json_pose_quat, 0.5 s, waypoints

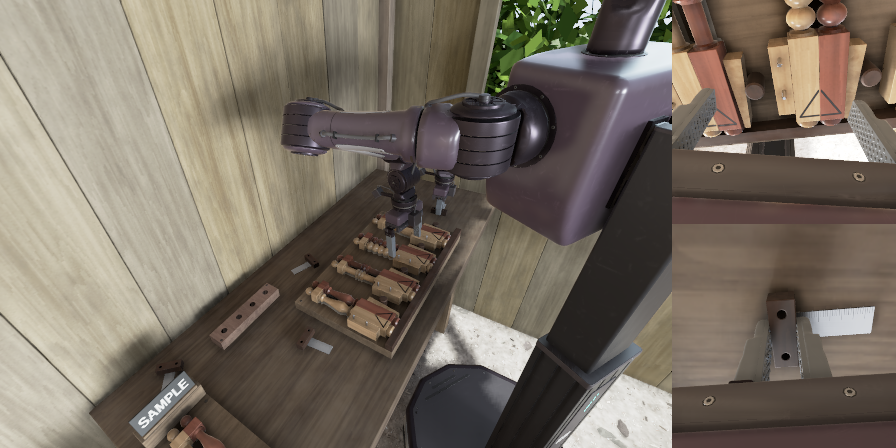R 540 -176 817, 0 1 -100, 58 -81 0, 20. L 337 137 929, -8 -4 -100, 31 -95 2, 110. Base. Camera -259 608 1546, 74 -32 -59, -43 -90 -6
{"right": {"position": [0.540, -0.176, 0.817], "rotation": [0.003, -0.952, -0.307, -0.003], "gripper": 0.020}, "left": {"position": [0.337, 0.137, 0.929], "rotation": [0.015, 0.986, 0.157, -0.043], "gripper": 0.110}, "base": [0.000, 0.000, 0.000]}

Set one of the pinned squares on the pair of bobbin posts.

{"right": {"position": [0.540, -0.175, 0.932], "rotation": [-0.002, -0.952, -0.307, -0.003], "gripper": 0.000}, "left": {"position": [0.337, 0.137, 0.928], "rotation": [0.016, 0.986, 0.159, -0.042]}}
